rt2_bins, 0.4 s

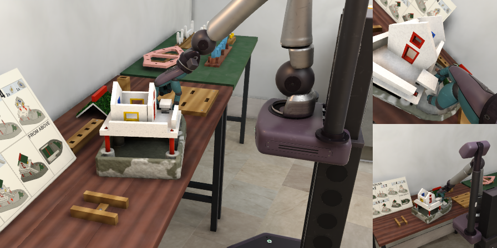R 444 91 135, 0 0 -100, 98 22 0, 29, tips 15 24 124, 24 68 125, 7 68 125, -10 42 56, -22 42 51. Camera 50 1208 635, 25 -87 -43, -96 -29 1

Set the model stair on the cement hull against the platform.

0 128 128 120 128 128 128 216 128 128 128 128 128 128 128 128 128 128 128 128 128 128 128
